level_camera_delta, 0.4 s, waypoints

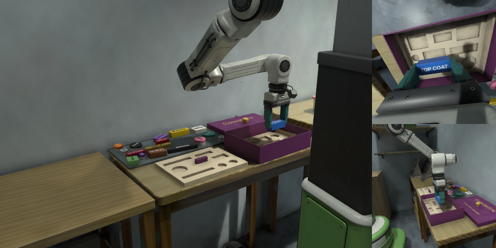R 340 435 1312, 1 100 0, -83 1 -55, 75. Base. Camera 535, -1 31 95, 100 2 0

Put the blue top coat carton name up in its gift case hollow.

R500550499500500500498 B500500500
